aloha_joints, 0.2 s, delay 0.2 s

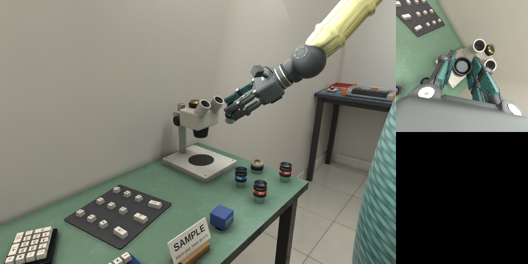R joints 158 25 22 140 10 23 108, 626 -68 248, 68 44 -59, 72 -59 38, 35. Torso joints 514. Camera 41 452 465, 78 -52 -35, -56 -83 -2
[2.762, 0.439, 0.387, 2.449, 0.170, 0.407, 1.877, 0.31, 0.514]

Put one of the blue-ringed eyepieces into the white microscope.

[2.768, 0.579, 0.366, 2.443, 0.068, 0.394, 1.822, 0.20, 0.514]
